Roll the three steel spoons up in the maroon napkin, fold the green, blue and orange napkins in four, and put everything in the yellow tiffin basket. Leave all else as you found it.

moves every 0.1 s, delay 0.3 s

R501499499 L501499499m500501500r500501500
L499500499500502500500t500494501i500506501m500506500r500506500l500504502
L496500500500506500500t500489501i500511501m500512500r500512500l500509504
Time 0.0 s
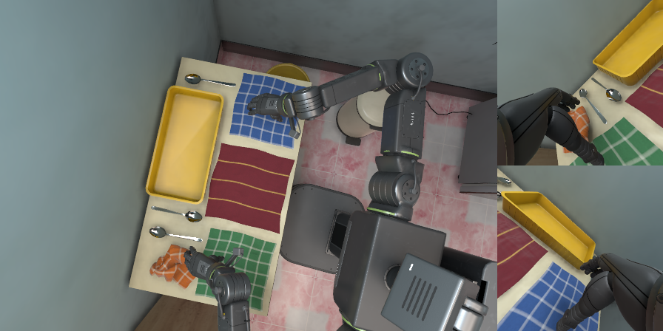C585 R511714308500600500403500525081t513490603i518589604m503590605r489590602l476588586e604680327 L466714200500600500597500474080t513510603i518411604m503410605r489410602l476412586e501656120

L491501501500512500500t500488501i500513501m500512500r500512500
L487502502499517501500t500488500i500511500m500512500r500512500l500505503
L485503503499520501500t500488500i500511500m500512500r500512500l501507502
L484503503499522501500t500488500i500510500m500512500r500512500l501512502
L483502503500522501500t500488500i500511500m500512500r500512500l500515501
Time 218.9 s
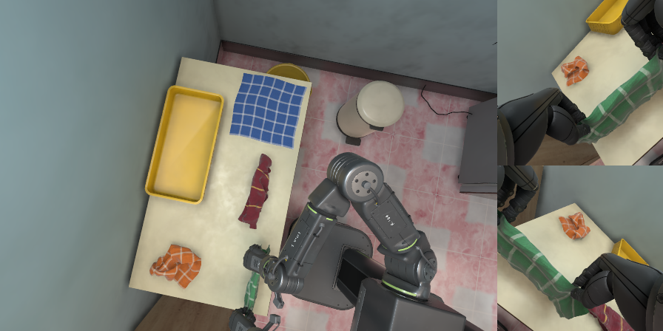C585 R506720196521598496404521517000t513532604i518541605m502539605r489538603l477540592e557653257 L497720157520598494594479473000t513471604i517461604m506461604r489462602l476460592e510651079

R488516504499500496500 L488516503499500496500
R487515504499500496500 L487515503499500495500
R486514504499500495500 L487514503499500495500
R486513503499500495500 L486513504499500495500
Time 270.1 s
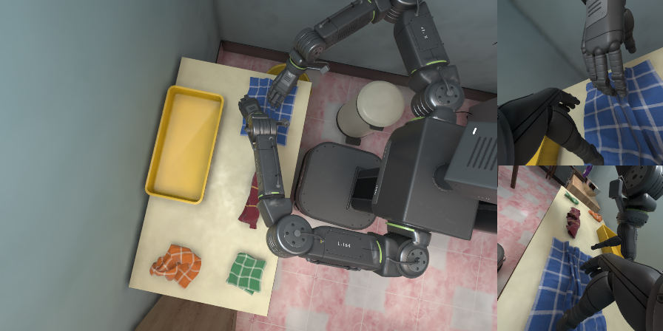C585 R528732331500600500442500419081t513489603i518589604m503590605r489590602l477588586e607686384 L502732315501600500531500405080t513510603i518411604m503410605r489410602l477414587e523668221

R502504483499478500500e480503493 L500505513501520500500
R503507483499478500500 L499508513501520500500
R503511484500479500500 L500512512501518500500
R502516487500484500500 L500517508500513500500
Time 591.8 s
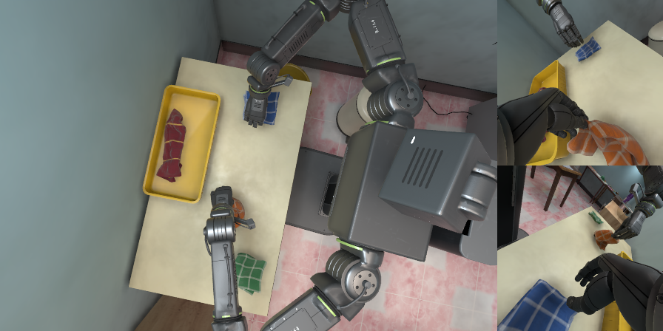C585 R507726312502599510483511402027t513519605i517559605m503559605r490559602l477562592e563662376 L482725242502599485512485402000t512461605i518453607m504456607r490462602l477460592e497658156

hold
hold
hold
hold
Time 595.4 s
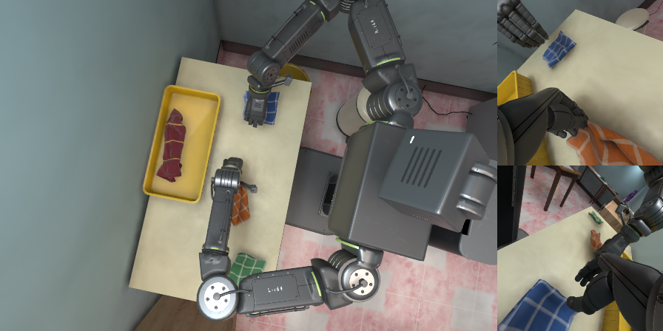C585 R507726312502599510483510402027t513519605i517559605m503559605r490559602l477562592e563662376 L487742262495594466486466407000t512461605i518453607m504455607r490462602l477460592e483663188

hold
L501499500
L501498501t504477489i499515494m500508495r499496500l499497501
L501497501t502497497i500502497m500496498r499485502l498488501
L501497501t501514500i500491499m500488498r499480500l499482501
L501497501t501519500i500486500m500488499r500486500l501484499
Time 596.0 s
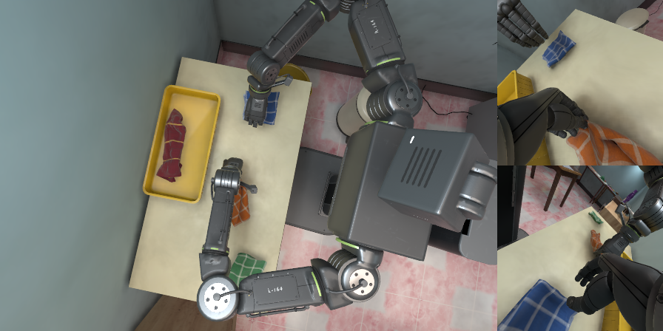C585 R507726312502599510483510402027t513519605i517559605m503559605r490559602l477562592e563662376 L487742262495594466486466407000t512461605i518453607m504455607r490462602l477460592e483663188

L502497501t501522500i500487499m500489499r501493499
L501497501t500512500i500494500m500495500r501495499l501494499
L501498501t500504500i500500499
L501498501i500501500
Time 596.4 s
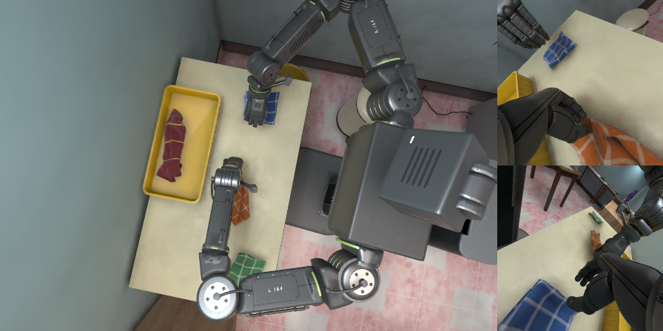C585 R507726312502599510483510402027t513519605i517559605m503559605r490559602l477562592e563662376 L488741263495594466486466407018t513474604i518442606m503443606r489444603l476442592e483662188

L501499500r500499500
hold
hold
L502495503
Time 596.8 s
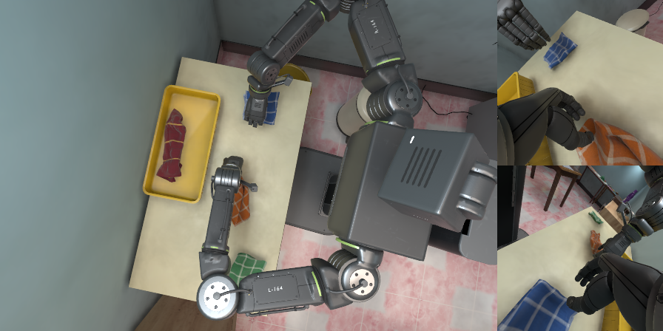C585 R507726312502599510483510402027t513519605i517559605m503559605r490559602l477562592e563662376 L488741263495594466486466407029t513481604i518440605m503440606r490440602l476438592e483662188

L503491506
L503486508
L503484508502500500500
L502482505503500500500
L502481503504500499500
L502481501504500499500
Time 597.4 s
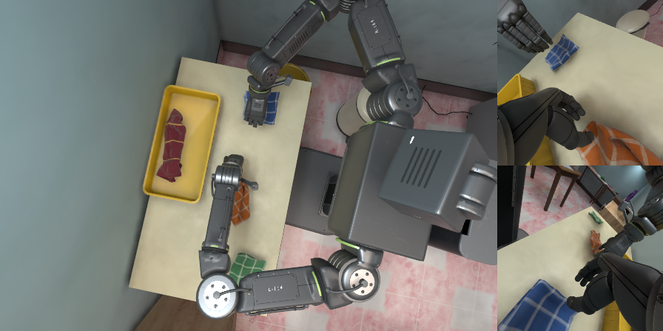C585 R507726312502599510483510402027t513519605i517559605m503559605r490559602l477562592e563662376 L488739264495594466486466407028t513481604i518440605m503440606r490440602l476438592e483661190

L501482500505500499500
L501487499
hold
hold
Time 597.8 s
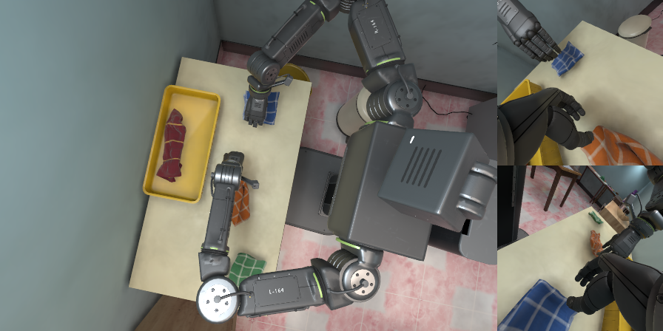C585 R507726312502599510483510402027t513519605i517559605m503559605r490559602l477562592e563662376 L489733267495595470486470406028t513481604i518440605m503440606r490440602l476438592e483659188

hold
hold
L497498491502501500500e502499492
L493496482503501500500e505498479
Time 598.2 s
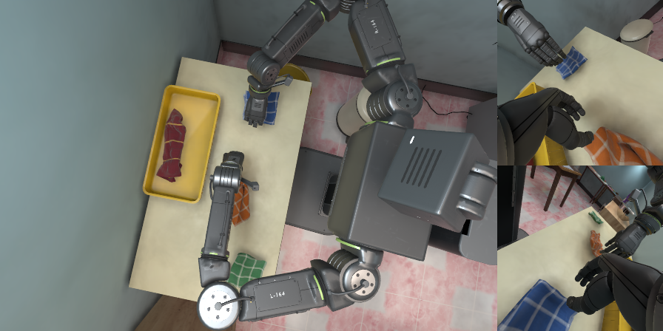C585 R507726312502599510483510402027t513519605i517559605m503559605r490559602l477562592e563662376 L489730267496596473485473405028t513481604i518440605m503440606r490440602l476438592e484658186

L487493470506501499500e510500462
L483492461507502499500
L481492454508502499500
L480494452508503499500
L480496451507502498500
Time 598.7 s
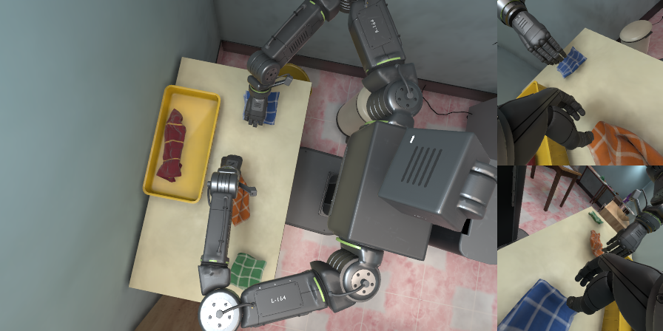C585 R507726312502599510483510402027t513519605i517559605m503559605r490559602l477562592e563662376 L487729264496597475485474405028t513481604i518440605m503440606r490440602l476438592e485658181

L481497452507502498500
L481499452506502499500
L481500451505503499500e526507466
L481501451505503499500e525505471
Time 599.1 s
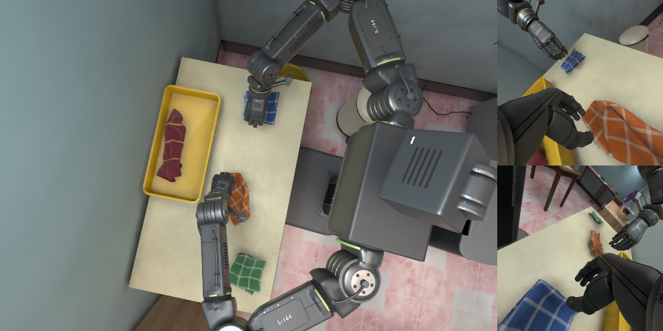C585 R507726312502599510483510402027t513519605i517559605m503559605r490559602l477562592e563662376 L480727248497599485482484403028t513481604i518440605m503440606r490440602l476438592e492660163

L481502451505503499500
L482502452505502499500
L482502453504502499500
L484502456504502499500
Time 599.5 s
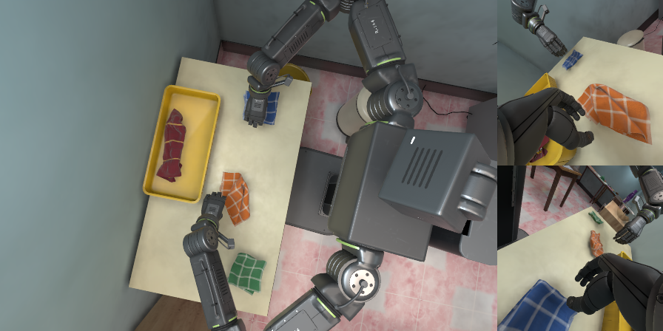C585 R507726312502599510483510402027t513519605i517559605m503559605r490559602l477562592e563662376 L475727235498600491479491403028t513481604i518440605m503440606r490440602l476438592e501663151

L486502461503502499500
L489502469
L492501477502501500500
L495500487501501500500
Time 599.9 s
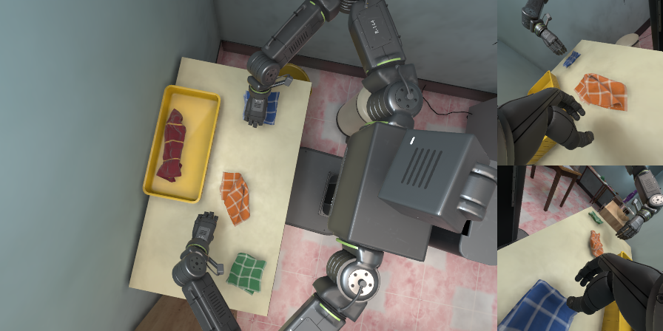C585 R507726312502599510483510402027t513519605i517559605m503559605r490559602l477562592e563662376 L468727217499600497476497403028t513481604i518440605m503440606r490440602l476438592e508665143

hold
L500500498
hold
hold
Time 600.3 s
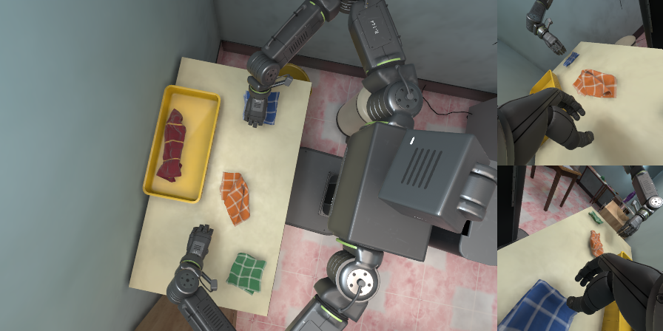C585 R507726311502599510483511402027t513519605i517559605m503559605r490559602l477562592e563662376 L465728209500600500475500403028t513481604i518440605m503440606r490440602l476438592e511666141

hold
hold
hold
L501499501
L501499502
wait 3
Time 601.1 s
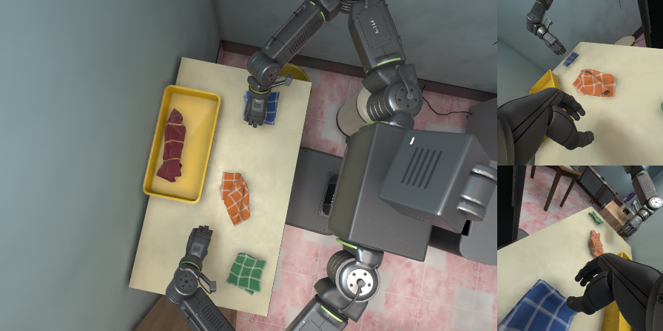C585 R507726312502599510483511402027t513519605i517559605m503559605r490559602l477562592e563662376 L464728208500600500475500403028t513481604i518440605m503440606r490440602l476438592e511666141

hold
B497503500
B488511500
B477523500
B467532500
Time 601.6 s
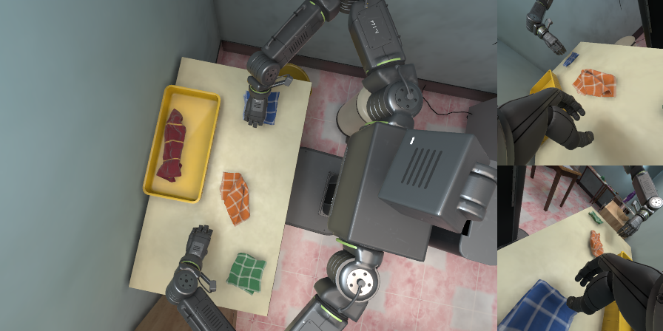C585 R507726312502599510483511402027t513519605i517559605m503559605r490559602l477562592e563662376 L464728209500600500474500403028t513481604i518440605m503440606r490440602l476438592e511666141

B461537500
B462537500
B468531500
B479521500
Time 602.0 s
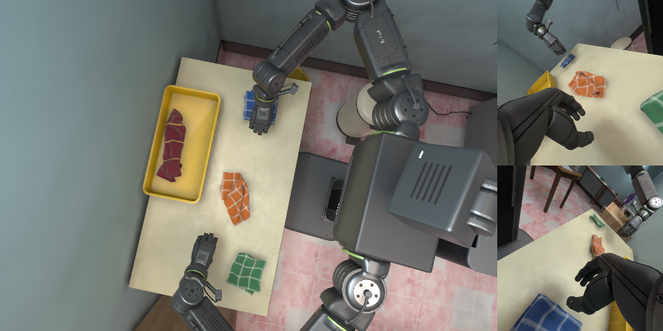C585 R513726303502599510483510402027t513519605i517559605m503559605r490559602l477562592e569662366 L470728200500600500474500403028t513481604i518440605m503440606r490440602l476438592e517666131

hold
hold
hold
hold
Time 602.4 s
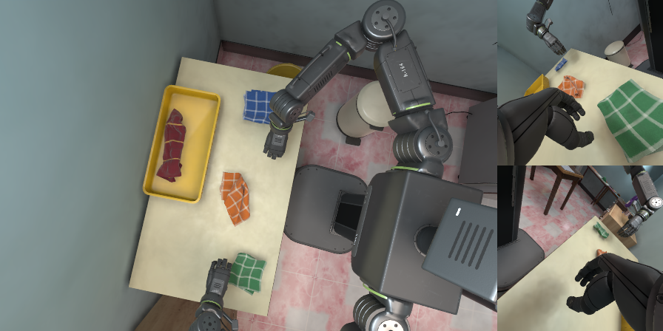C585 R523726285502599511483511402027t513519605i517559605m503559605r490559602l477562592e578662350 L480728182500600501475501403028t513481604i518440605m503440606r490440602l476438592e526666116

hold
hold
hold
hold
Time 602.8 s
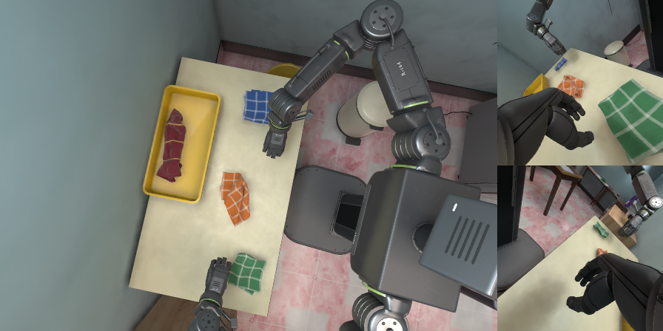C585 R522726286502599510483510402027t513519605i517559605m503559605r490559602l477562592e578662350 L479728184500600500474500403028t513481604i518440605m503440606r490440602l476438592e526666115

hold
hold
hold
R501499498 L501499504500496500500t500503500i500497500m500497500r500497500l500497500
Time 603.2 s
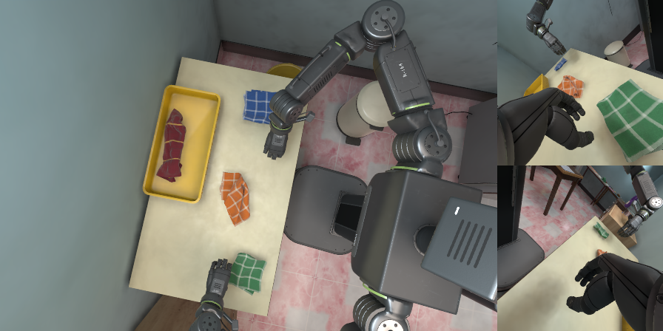C585 R522726286502599510483511402027t513519605i517559605m503559605r490559602l477562592e578662350 L480728183500600500475500403028t513481604i518440605m503440606r490440602l476438592e526666115

R500500497499501500500 L501499509500491500500t500509500i500491500m500491500r500491500l500492500
R499500494 L502499516500485500500t500513500i500487500m500487500r500487500l501489500
R499500493498502500500 L502499520500480500500
R498499491498502501500 L502499522500478500500
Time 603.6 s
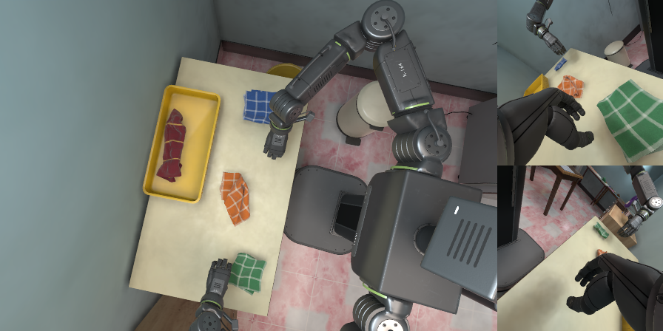C585 R522726285502599510483511402027t513519605i517559605m503559605r490559602l477562592e579662350 L480728183500600500475500403029t513482604i518440605m503439606r490439602l476437592e526666115

R498499491498503501500 L502499523500476500500
R498499491 L502499524500476501500l500499500
R498499491499502501500 L503500524500476501500
R498499491499502501500 L503500524501476501500l500499500
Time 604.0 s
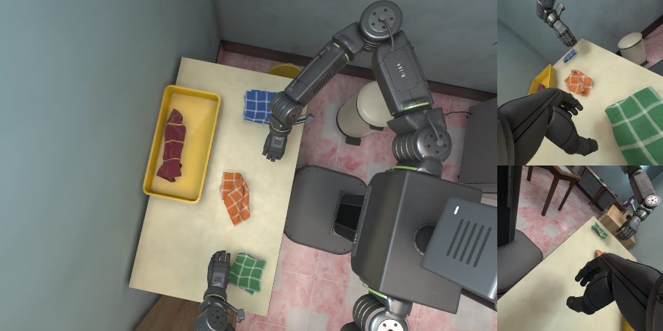C585 R522726283502600509481509402027t513519605i517559605m503559605r490559602l477562592e577663350 L480728189500600499494499400054t513494605i518427605m503427606r490427602l477426592e526666115

R498500491498502500500 L503500524501476500500l500499500
R498500491498502500500 L503500524501476500500e489495509
R497500491 L503501524501476500500
R497499492499502501500 L503501524500476500500
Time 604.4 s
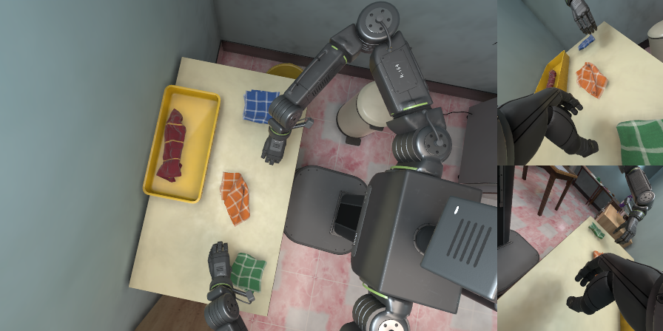C585 R521726280501600507479508403027t513519605i517559605m503559605r490559602l477562592e576663349 L480728196500600499521499402055t513495604i518427605m503427606r490426602l477425592e525666116

R497499492 L503502523500476500500
R497499491499502501500 L503502523500476500500
R497500491498501501500 L503502523501476501500
R497500491498501500500 L502503523501476501500
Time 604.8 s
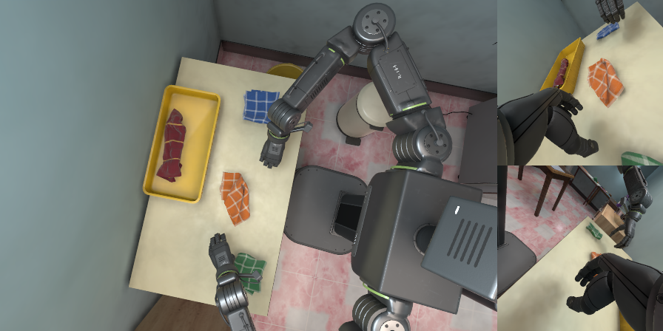C585 R520726277502600506477506403027t513519605i517559605m503559605r490559602l477562592e573663348 L481729204500600499546499411055t513495604i518427605m503427606r490426602l477425592e522664119

R498500491498501500500 L502504522501476501500
R498499491498502500500 L502505522501476500500e479507528
R498499491 L503506522500475500500e478508531
R498499491498502501500 L503508521500475500500
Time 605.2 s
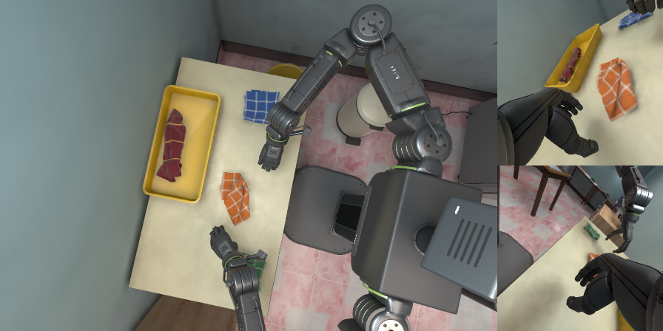C585 R518726275501600504475504403027t513519605i517559605m503559605r490559602l477562592e571663347 L481730210500600499566499425055t513495604i518427605m503427606r490426602l477425592e517667124

R498499491 L503509521500476501500
R499500492498502501500 L504511518501478501500
R499500492e495498498 L504512515500481501500
R500499494e495498498 L503511511500485500500
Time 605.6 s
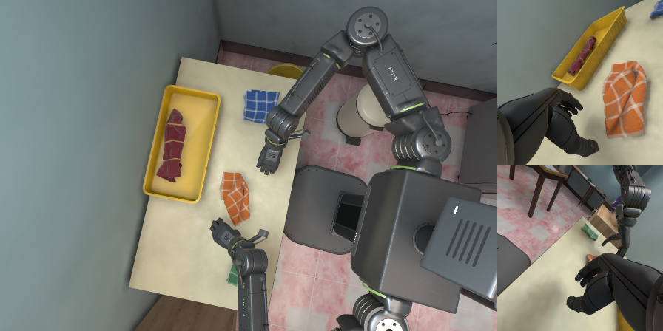C585 R517726272501600502473502404027t513519605i517559605m503559605r490559602l477562592e570664347 L482732218501600499585499448055t513495604i518427605m503427606r490426602l477425592e510669133

R500499495e497497497 L503508508500489500500e492504520
L502505505500493500500e494499513
hold
L501500501
